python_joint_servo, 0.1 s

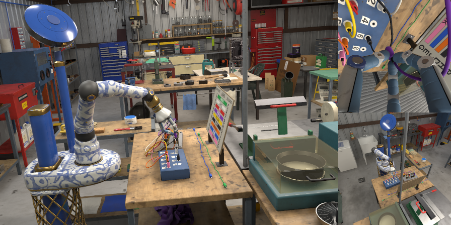R joints -107 -39 -87 116 -67 49 48, 554 -29 1111, 52 -3 -86, 86 4 52, 7, tips 0 -19 147, 8 1 143, -8 1 142. Torso joints 579. Base. Camera 471 -1662 1685, 3 96 -27, 100 -6 -7
arm.servo_j([-1.867, -0.675, -1.518, 2.033, -1.167, 0.862, 0.836])
arm.gripper.move(0.007)
arm.move_thumb(0.000, -0.019, 0.147)
arm.move_index(0.008, 0.001, 0.143)
arm.move_middle(-0.008, 0.001, 0.142)
torso.move(0.579)
base.move(0.000, 0.000, 0.000)

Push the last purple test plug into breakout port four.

arm.servo_j([-1.937, -0.689, -1.650, 2.083, -1.273, 0.775, 0.924])
arm.gripper.move(0.009)
arm.move_thumb(0.000, -0.017, 0.147)
arm.move_index(-0.010, -0.002, 0.132)
arm.move_middle(0.011, -0.003, 0.131)
